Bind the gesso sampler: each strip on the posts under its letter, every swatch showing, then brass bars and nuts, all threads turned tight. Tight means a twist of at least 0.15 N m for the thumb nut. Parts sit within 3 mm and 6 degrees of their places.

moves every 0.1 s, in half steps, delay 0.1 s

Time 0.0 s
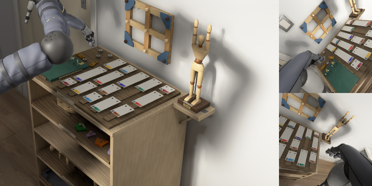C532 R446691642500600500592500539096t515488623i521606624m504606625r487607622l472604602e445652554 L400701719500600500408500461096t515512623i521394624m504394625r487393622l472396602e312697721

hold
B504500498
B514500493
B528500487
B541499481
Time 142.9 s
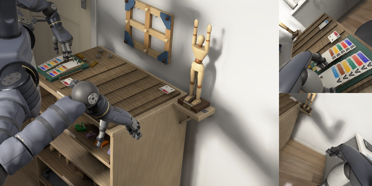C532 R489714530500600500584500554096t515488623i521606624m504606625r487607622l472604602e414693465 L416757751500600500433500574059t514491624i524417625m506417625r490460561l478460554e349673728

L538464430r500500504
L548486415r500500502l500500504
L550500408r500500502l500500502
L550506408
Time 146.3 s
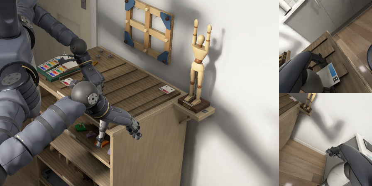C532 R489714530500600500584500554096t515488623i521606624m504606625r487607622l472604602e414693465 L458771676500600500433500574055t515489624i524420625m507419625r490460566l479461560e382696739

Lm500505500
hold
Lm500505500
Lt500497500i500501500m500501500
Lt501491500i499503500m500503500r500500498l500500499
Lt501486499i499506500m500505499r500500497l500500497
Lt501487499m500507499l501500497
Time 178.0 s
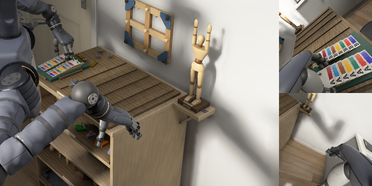C532 R489714530500600500584500554096t515488623i521606624m504606625r487607622l472604602e414693465 L417763754500600500426500567060t515491625i524417626m506416626r490458559l478460553e349679728

Le488524495
L500496500e488520493
L500490500
L500482500r500500502l500500502
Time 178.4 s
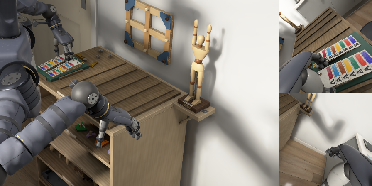C532 R489714530500600500584500554096t515488623i521606624m504606625r487607622l472604602e414693465 L417762754500600500426500567060t515491625i524417626m507416626r490458559l478460553e346683727

L500476500t500499500r500501504
L504472499500496500500m500501500r500501504
L510468499500490500500r500502503l501500502
L523468500500478500500r500501503
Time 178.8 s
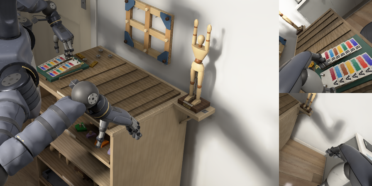C532 R489714530500600500584500554096t515488623i521606624m504606625r487607622l472604602e414693465 L417757754500600500425500566060t515491625i524417626m507416626r490459563l478460555e345682726

L536478502500464500500r500500502
L544488502499452498500r500500502l500500502
L548496500499442498500r500500501
L548500500500436500500
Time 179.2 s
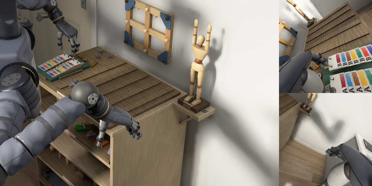C532 R489714530500600500584500554096t515488623i521606624m504606625r487607622l472604602e414693465 L425753754500600500409500541059t515491625i524417626m506416626r490460566l478460558e344679725

L548502500500430500500
L542504500502436499500l500501501
L533504499501448498500
L527502500499456498500
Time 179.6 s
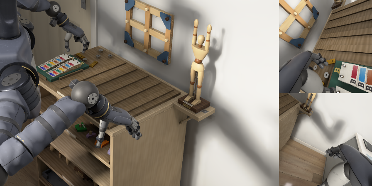C532 R489714530500600500584500554096t515488623i521606624m504606625r487607622l472604602e414693465 L435754755500600501400500494059t515491625i524417626m506416626r490460566l478461559e347671725

L523502501500460500500l501500500
L523504500500462500500
L522504498499464498500
L522504498499466498500
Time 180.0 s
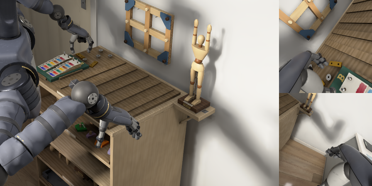C532 R489714530500600500584500554096t515488623i521606624m504606625r487607622l472604602e414693465 L440755754500600500406500465059t515491625i524417626m506416626r490460566l479461559e354663727

L521504500500464500500
L523506501500462500500
L530510504500450500500
L540516503502438499500
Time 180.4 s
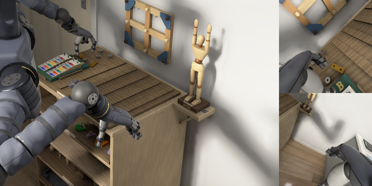C532 R489714530500600500584500554096t515488623i521606624m504606625r487607622l472604602e414693465 L446756754500600500423500436059t515491625i524417626m506416626r490460566l479461559e357670731

L540520503502436499500
L534526501502440499500
L523528500502448499500
L515526500500460500500
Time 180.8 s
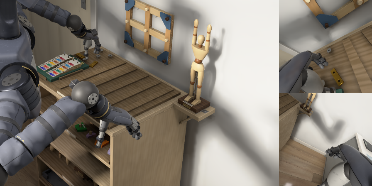C532 R489714530500600500584500554096t515488623i521606624m504606625r487607622l472604602e414693465 L453761755500600501454501411059t515491625i524417626m506416626r490460566l479461559e368682737

L506520500500476500500
L502516499
L500510500500498500500
hold
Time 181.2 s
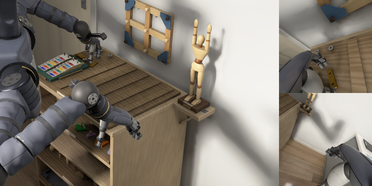C532 R489714530500600500584500554096t515488623i521606624m504606625r487607622l472604602e414693465 L455765755500600501468501405059t515491625i524417626m506416626r490460566l479461559e372686738

hold
hold
L500510500500502500500t500501500i500499500m500499500
L500520500
L499524502500502500500
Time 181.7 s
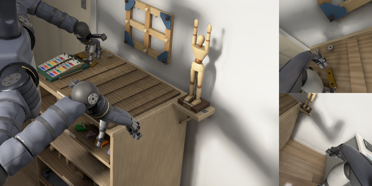C532 R489714530500600500584500554096t515488623i521606624m504606625r487607622l472604602e414693465 L455766755500600501468501405060t515491625i524416626m507416626r490460566l479461559e372686738

L500522500
L502514499
L500508500
hold
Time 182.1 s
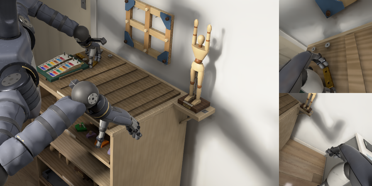C532 R489714530500600500584500554096t515488623i521606624m504606625r487607622l472604602e414693465 L455770755500600501467501406061t515491625i524416626m507416626r490460566l479461559e373687738

hold
Lt499496500i500505500m500505500
hold
Li500505500m500505500
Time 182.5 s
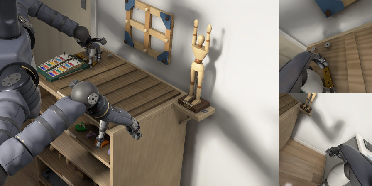C532 R489714530500600500584500554096t515488623i521606624m504606625r487607622l472604602e414693465 L455770755500600501467501406056t515490625i524420626m507418626r490460566l479461559e373687738

Lt500496500i500505500m500506500
Lt500496500i500505500
Lt500497500i500501500m500502500
Lt500492499i499502499m500503498r500500498l500500499
Lt500486499i499505499m499505498r500500497l500500497
Lm499506498r500500497
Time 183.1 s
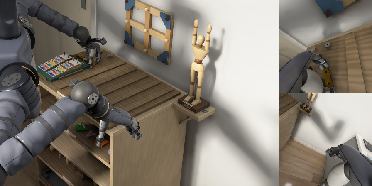C532 R489714529500600500584500554096t515488623i521606624m504606625r487607622l472604602e414693465 L455771755500600501467501406052t515489624i524422625m506421625r490460564l479461557e373687738

Lt500485498i500507499m500507499r500500497l501500497
Lr500500497
Lr500500497l501499498
Lr500500497l500500498
L501498502
L501492502r500499497l500500498
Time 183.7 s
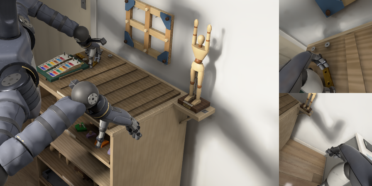C532 R489714529500600500584500554096t515488623i521606624m504606625r487607622l472604602e414693465 L455771755500600501467501406052t515489624i524423625m507421625r490460559l479460554e373687738

L500488500
L500488500
L500492500t501486499r499499499l500499499
L502492499
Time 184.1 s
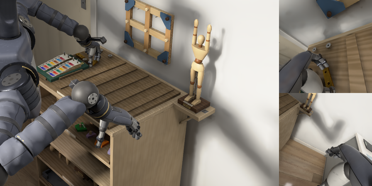C532 R489714530500600500584500554096t515488623i521606624m504606625r487607622l472604602e414693465 L454769755500600501467501406052t515488624i524423625m507421625r490459557l479460552e373686738

L502492499
L500492500r500498499l500499499
L499490498
L499488498500502500500
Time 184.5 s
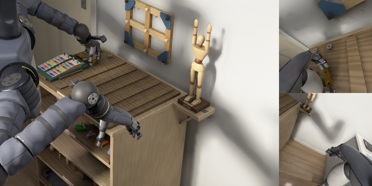C532 R489714530500600500584500554096t515488623i521606624m504606625r487607622l472604602e414693465 L455767755500600501467501406052t515489624i524423625m507421625r490458556l478459551e372686738

L500488500500506500500
L500486500500512500500
L500486500500516500500
L498484501500520500500
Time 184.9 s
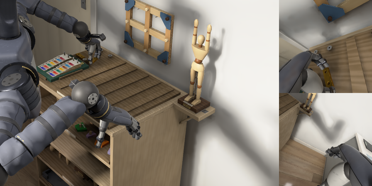C532 R489714530500600500584500554096t515488623i521606624m504606625r487607622l472604602e414693465 L455764755500600501461501408052t515489624i524423625m507421625r490457556l478458551e370684737

L498484499500522500500
L498482499500524500500
L498482499500524500500
L495480497500526500500
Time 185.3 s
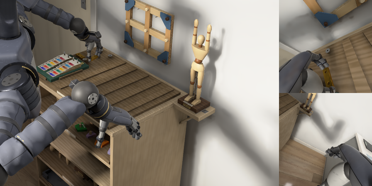C532 R489714530500600500584500554096t515488623i521606624m504606625r487607622l472604602e414693465 L454761755500600501446501416052t515489624i524423625m507421625r490457556l478458551e366680736

L493480498500528500500
L493482496499530498500
L493482496499530498500
L490484495500532500500
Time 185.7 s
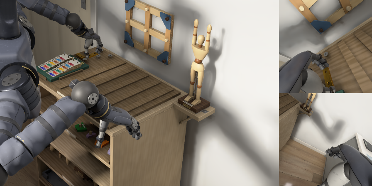C532 R489714530500600500584500554096t515488623i521606624m504606625r487607622l472604602e414693465 L453757754501600501429501430052t515489624i524423625m507421625r490457556l478458551e361674733

L488484495499534502500e480482489
L488486495498534501500e482480489
L488488493500534500500
L485490492500536500500
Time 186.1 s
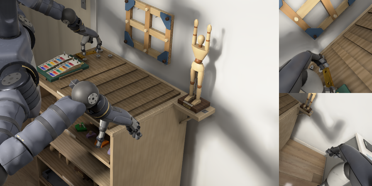C532 R489714530500600500584500554096t515488623i521606624m504606625r487607622l472604602e414693465 L450754753500600500412501452052t515489624i524423625m507421625r490457556l478458551e357670731

L485490492500536500500
L483492492500536500500
L483494491500538500500
L481496493500538500500t502486499
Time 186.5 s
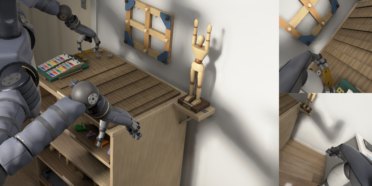C532 R489714530500600500584500554096t515488623i521606624m504606625r487607622l472604602e414693465 L447752751500600500403500475052t515489624i524423625m507421625r490457556l478458551e355666729

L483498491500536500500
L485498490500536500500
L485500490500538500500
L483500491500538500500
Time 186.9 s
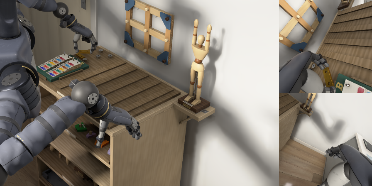C532 R489714530500600500584500554096t515488623i521606624m504606625r487607622l472604602e414693465 L443751749501600500400501505052t516489624i524423625m507421625r490457556l478458551e351671728

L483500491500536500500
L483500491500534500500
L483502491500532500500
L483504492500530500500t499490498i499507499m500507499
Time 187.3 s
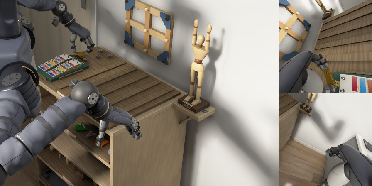C532 R489714530500600500584500554096t515488623i521606624m504606625r487607622l472604602e414693465 L440751747501600500404501528035t517478624i524428624m506427624r490457556l478458551e349675728

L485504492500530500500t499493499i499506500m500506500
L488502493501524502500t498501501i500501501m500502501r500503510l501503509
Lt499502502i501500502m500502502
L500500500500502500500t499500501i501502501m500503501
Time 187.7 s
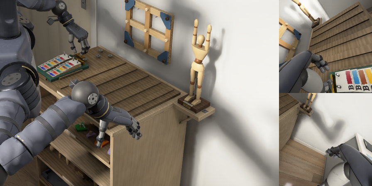C532 R489714530500600500584500554096t515488623i521606624m504606625r487607622l472604602e414693465 L437752746501600500411501546027t515474624i523432625m506432625r490460564l479461558e350676728

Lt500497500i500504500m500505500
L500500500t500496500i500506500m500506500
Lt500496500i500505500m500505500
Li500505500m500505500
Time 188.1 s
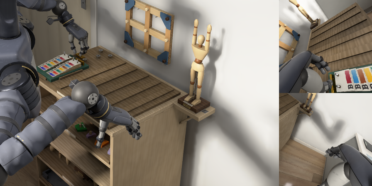C532 R489714530500600500584500554096t515488623i521606624m504606625r487607622l472604602e414693465 L437752746501600500411501546017t515470624i524438626m506439625r490460566l479461559e350677728

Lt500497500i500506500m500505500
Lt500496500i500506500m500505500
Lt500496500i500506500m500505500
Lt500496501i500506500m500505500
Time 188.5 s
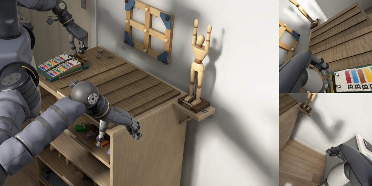C532 R489714530500600500584500554096t515488623i521606624m504606625r487607622l472604602e414693465 L437752746501600500411501546007t515466624i524444626m506444625r490460566l479461559e350676728

Lt500496501m500505500
L500500500500502500500t500504500i500491499m500491500
L501500504500504500500t500514500i501482500m500481500
L502500506500508500500t500522499i501472500m500479499
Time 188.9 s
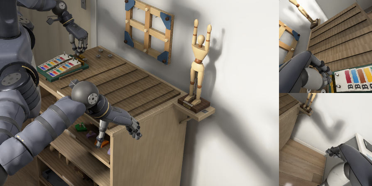C532 R489714530500600500584500554096t515488623i521606624m504606625r487607622l472604602e414693465 L437752746501600500412501547007t515465625i524444626m507443626r490460566l479461559e350677729

L502502508500510500500t500523500i499477500m500478500
L503502510500512500500i499485499m500484500
L503504512500514500500
L503506512500514500500
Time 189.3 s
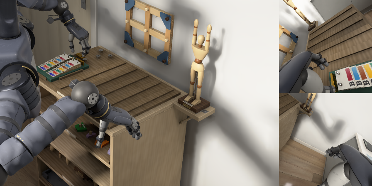C532 R489714530500600500584500554096t515488623i521606624m504606625r487607622l472604602e414693465 L437753748501600500416501554058t515490625i524417626m507417625r490460566l479461559e353679730

L503512510501514502500
L502516508501514502500
L502518506500514500500
L501516504500514500500
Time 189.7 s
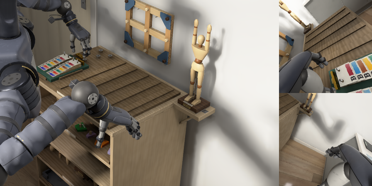C532 R489714530500600500584500554096t515488623i521606624m504606625r487607622l472604602e414693465 L438755750500600500422500562062t515492625i524415625m507415625r490460566l479461559e357681732

L501514502501510502500
L500514500500508500500
L499512498500504500500
L500510500
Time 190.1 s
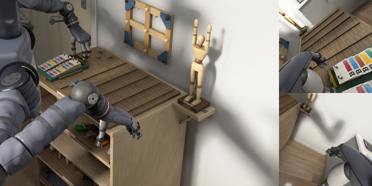C532 R489714530500600500584500554096t515488623i521606624m504606625r487607622l472604602e414693465 L438759750500600500427500568062t515492625i524415625m507415625r490460566l479461559e359682734

L498508501
L498506501
hold
hold
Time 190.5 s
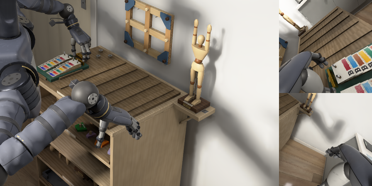C532 R489714530500600500584500554096t515488623i521606624m504606625r487607622l472604602e414693465 L438760750500600500427500568062t515492625i524415625m507415625r490460566l479461559e360682734

L500510500
L499520498500498500500
L500522500
L500520500
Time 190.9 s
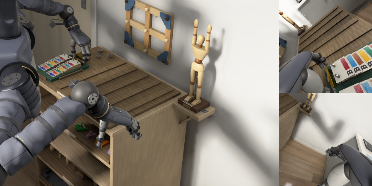C532 R489714530500600500584500554096t515488623i521606624m504606625r487607622l472604602e414693465 L438763750500600500426500567062t515492625i524415625m507415625r490460566l479461559e360682734

L500514500
L500508500
L500504500
hold
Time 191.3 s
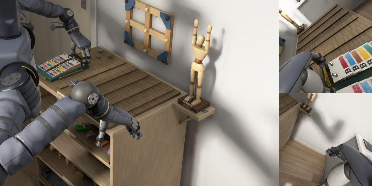C532 R489714530500600500584500554096t515488623i521606624m504606625r487607622l472604602e414693465 L438766750500600500426500567062t515492625i524415625m507415625r490460566l479461559e361683734

hold
Lt500497499i500505500m500504500
Lm500505500
Lt500496500i500505500m500505500
Lt500495500i500505500m500505500
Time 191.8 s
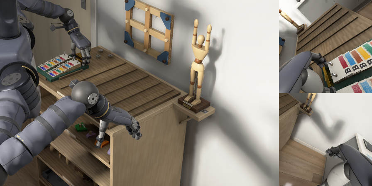C532 R489714530500600500584500554096t515488623i521606624m504606625r487607622l472604602e414693465 L438766750500600500426500567054t515489624i524420625m507420625r490460566l479461559e361683734

Li500505500m500505500
Lt499500500i499500500m500501500
Lt500495500i499501500m500502499
Lt500490499i499502500m500504499r500500497l500499498
Lt501489499i500504500l501500497
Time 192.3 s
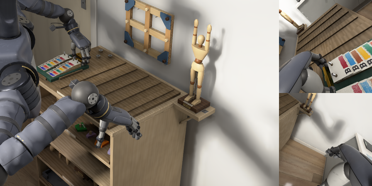C532 R489714530500600500584500554096t515488623i521606624m504606625r487607622l472604602e414693465 L438766750500600500426500567051t515487624i524422625m506421625r490460566l479461559e361683734

Lt501489499i500506499m500506499r500500497l501500497
Lm500507499r500500497l501499497
Lt500490499i499505499m500507499l501500497
Lt500491499i499506500m500506499r500500497l500500498
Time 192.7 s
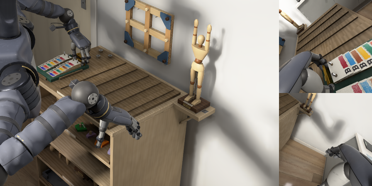C532 R489714530500600500584500554096t515488623i521606624m504606625r487607622l472604602e414693465 L438766750500600500426500567040t516481624i524426625m506426625r490460561l479460555e361683734

Lr500499497l500500498
L500496500t500492499i499505500m501505500l500499498
L500492500i499505499m501505499r500499498l500499498
L502486501t501492498i499506499m501505499r500499498
